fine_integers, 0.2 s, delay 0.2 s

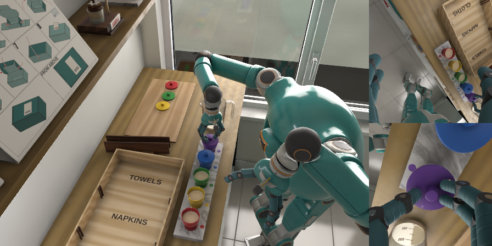R 334 -194 99, 2 1 -100, 100 -5 2, 24, tips 0 -21 144, 12 21 146, -12 20 145. L 440 367 437, 34 -17 -93, 40 -86 31, 126, tips 0 75 145, 12 -74 147, -12 -74 147. Base. Camera 722 814 1170, -19 -71 -67, -96 29 -3
33444,-19370,9939,22668,21667,352,2382,0,-2066,14353,1151,2098,14566,-1152,1955,14532,44042,36749,43656,27800,6691,4246,12610,0,7510,14547,1152,-7405,14655,-1151,-7405,14655,0,0,0

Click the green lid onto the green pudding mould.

33981,-21362,17856,20801,23420,491,3689,0,-2766,14553,1152,2598,14666,-1151,2655,14632,44023,36719,43834,27792,6685,4277,12610,0,7514,14544,1151,-7405,14655,-1152,-7405,14655,24,-4,0
